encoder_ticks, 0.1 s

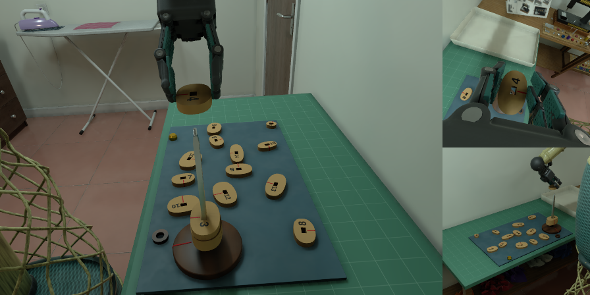R joints 119 29 46 116 92 98 -13, 640 -248 359, -2 -70 -71, -100 3 -1, 50. Torso joints 818. Camera 653 -638 498, 5 84 -54, 99 -9 -5
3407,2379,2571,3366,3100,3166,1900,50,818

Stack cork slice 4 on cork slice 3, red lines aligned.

3414,2378,2560,3368,3105,3159,1898,44,819
